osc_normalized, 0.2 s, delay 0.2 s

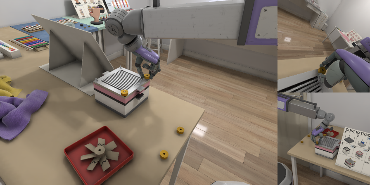R 657 -16 879, 0 0 -100, -77 -64 0, 17, tips 15 30 122, 23 61 123, 5 62 123, -8 29 64, -17 31 56. Base. Camera 391 517 1216, 40 -71 -58, -85 -52 5

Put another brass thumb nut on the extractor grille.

[0.002, 0.000, 0.006, 0.014, -0.006, 0.336, 0.64, 0.000, -0.070, 0.019, 0.006, 0.038, 0.006, 0.000, 0.051, 0.019, 0.002, 0.001, 0.011, 0.000, 0.000, 0.000, 0.000, 0.000, 0.000]
